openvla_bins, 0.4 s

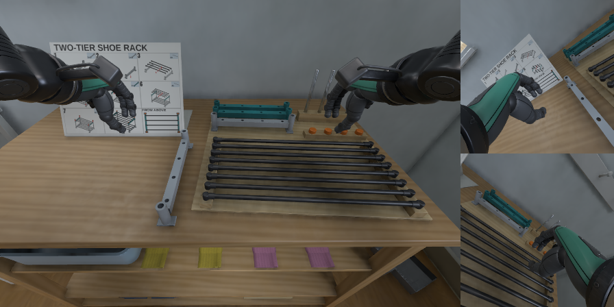R 231 -74 419, 1 56 83, 0 -83 56, 30, tips 15 24 124, 24 69 125, 7 69 125, -10 40 66, -22 39 60. L -231 -74 418, 1 56 83, 0 83 -56, 32, tips 15 -24 124, 24 -70 125, 6 -71 126, -10 -40 66, -22 -39 59. Base. Head 0 27. Camera 401, 0 -76 -66

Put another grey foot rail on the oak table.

128 128 128 128 128 128 80 128 128 128 128 128 128 128 128 128 128 128 128 128 128 128 128 128 128 128 128 128 83 128 128 128 128 128 128 128 128 128 128 128 128 128 128 128 165 55 128 128 128
